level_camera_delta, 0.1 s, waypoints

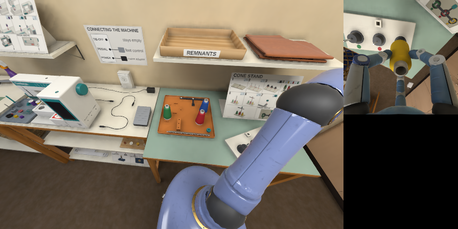R 572 472 350, -3 99 11, 100 3 -5, 39, tips 0 -28 146, 23 13 146, -24 13 146. Base. Camera 1469, 0 77 64, 100 0 0

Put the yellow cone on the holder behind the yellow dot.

R506501498500500499485t500515494i484489493m518490492 B500500500
